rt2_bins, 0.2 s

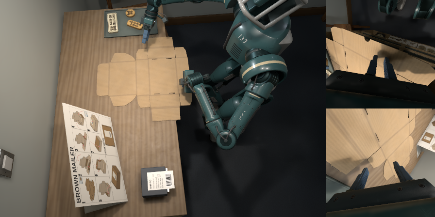R 546 -180 938, 31 57 -76, 17 75 64, 71. L 354 81 882, 12 -44 -89, 4 90 -44, 19. Base. Camera 517 761 2083, -3 -41 -91, -100 8 0

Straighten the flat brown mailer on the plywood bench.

0 147 123 129 152 132 127 68 128 127 117 128 128 128 211 128 128 128
